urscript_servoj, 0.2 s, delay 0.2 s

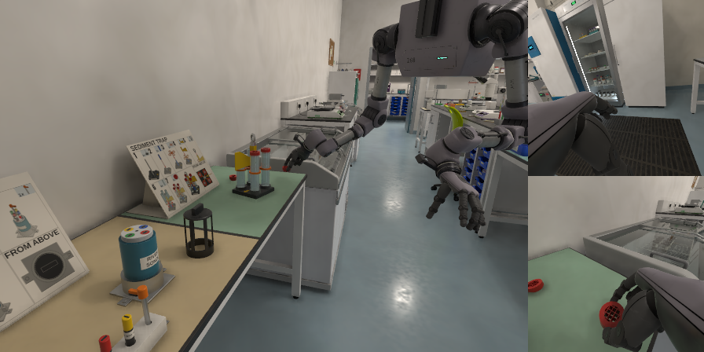R joints -18 18 87 -31 -64 145, 333 -515 873, 52 -16 -84, -39 -92 -7, 23, tips 14 19 124, 23 70 126, 5 44 65, -12 41 58, -27 37 54. L joints -29 4 122 134 67 -82, 325 316 931, 44 12 -89, -16 -96 -21, 96, tips 15 12 123, 26 -105 124, 5 -106 125, -16 -106 122, -40 -102 103. Torso joints 629. Base. Camera 1110 779 1284, -43 -86 -29, -89 45 0
servoj([-0.3162, 0.3063, 1.5161, -0.5377, -1.1175, 2.5258]) # right
rq_move(195) # right
set_thumb([0.014, 0.019, 0.124]) # right
set_index([0.023, 0.070, 0.126]) # right
set_middle([0.005, 0.044, 0.065]) # right
set_ring([-0.012, 0.041, 0.058]) # right
set_little([-0.027, 0.037, 0.054]) # right
servoj([-0.5122, 0.0622, 2.1369, 2.3416, 1.1639, -1.4388]) # left
rq_move(0) # left
set_thumb([0.015, 0.012, 0.123]) # left
set_index([0.026, -0.105, 0.124]) # left
set_middle([0.005, -0.106, 0.125]) # left
set_ring([-0.016, -0.106, 0.122]) # left
set_little([-0.040, -0.102, 0.103]) # left
set_torso([0.629])
set_base([0.000, 0.000, 0.0000])

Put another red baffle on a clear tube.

servoj([-0.3203, 0.3096, 1.5167, -0.5374, -1.1165, 2.5286]) # right
rq_move(234) # right
set_thumb([0.018, 0.033, 0.122]) # right
set_index([0.022, 0.057, 0.121]) # right
set_middle([0.005, 0.045, 0.063]) # right
set_ring([-0.012, 0.042, 0.056]) # right
set_little([-0.027, 0.039, 0.051]) # right
servoj([-0.5156, 0.0566, 2.1375, 2.3382, 1.1608, -1.4396]) # left
set_base([-0.005, -0.007, 0.0150])
